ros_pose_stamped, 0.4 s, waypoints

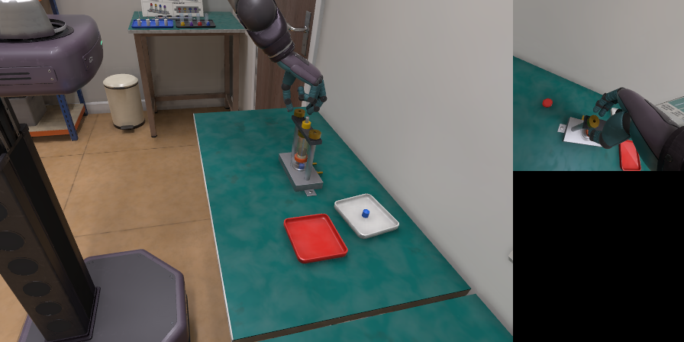R 587 -17 162, 0 0 -100, 96 -27 0, 31, tips 15 24 124, 24 70 125, 6 70 125, -10 40 66, -22 39 59. Base. Camera 306 -677 485, 21 78 -59, 97 -23 5
pose: {position: {x: 0.5867, y: -0.0166, z: 0.1619}, orientation: {x: -0.796, y: -0.605, z: -0.002, w: 0.001}}
gripper: {position: 0.0314}
thumb: {thumb_x: 0.0150, thumb_y: 0.0238, thumb_z: 0.1241}
index: {index_x: 0.0240, index_y: 0.0702, index_z: 0.1249}
middle: {middle_x: 0.0065, middle_y: 0.0703, middle_z: 0.1250}
ring: {ring_x: -0.0098, ring_y: 0.0400, ring_z: 0.0661}
little: {little_x: -0.0215, little_y: 0.0390, little_z: 0.0594}
base: {forward: 0.0000, left: 0.0000, turn_left: 0.000}

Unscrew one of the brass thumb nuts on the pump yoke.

pose: {position: {x: 0.5876, y: -0.0164, z: 0.1573}, orientation: {x: -0.798, y: -0.603, z: 0.000, w: -0.002}}
gripper: {position: 0.0260}
thumb: {thumb_x: 0.0150, thumb_y: 0.0278, thumb_z: 0.1241}
index: {index_x: 0.0239, index_y: 0.0672, index_z: 0.1249}
middle: {middle_x: 0.0065, middle_y: 0.0653, middle_z: 0.1250}
ring: {ring_x: -0.0098, ring_y: 0.0400, ring_z: 0.0659}
little: {little_x: -0.0213, little_y: 0.0389, little_z: 0.0593}
base: {forward: -0.0002, left: 0.0005, turn_left: 0.000}
